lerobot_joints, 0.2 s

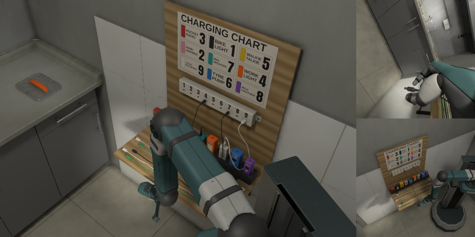R joints 80 72 109 -48 -34, 139 -507 795, -29 -30 -91, 59 -80 8, 14, tips 15 26 125, 15 68 126, 6 43 74. Torso joints 784. Base. Camera 333 328 1989, -26 -69 -67, -94 35 0
{"j1.pos": 80.4, "j2.pos": 72.1, "j3.pos": 108.9, "j4.pos": -48.4, "j5.pos": -34.3, "grip.pos": 15, "thumb_x.pos": 15.2, "thumb_y.pos": 26.3, "thumb_z.pos": 124.5, "index_x.pos": 15.4, "index_y.pos": 67.7, "index_z.pos": 125.6, "middle_x.pos": 6.1, "middle_y.pos": 43.2, "middle_z.pos": 73.9, "t1.pos": 784.3, "forward.pos": 0.0, "left.pos": 0.0, "turn_left.pos": 0.0}

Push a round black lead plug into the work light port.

{"j1.pos": 80.4, "j2.pos": 72.1, "j3.pos": 108.9, "j4.pos": -48.4, "j5.pos": -34.2, "grip.pos": 13, "thumb_x.pos": 15.2, "thumb_y.pos": 28.8, "thumb_z.pos": 124.5, "index_x.pos": 15.4, "index_y.pos": 65.0, "index_z.pos": 125.6, "middle_x.pos": 6.0, "middle_y.pos": 43.2, "middle_z.pos": 74.0, "t1.pos": 784.3, "forward.pos": 0.0, "left.pos": 0.0, "turn_left.pos": 0.0}
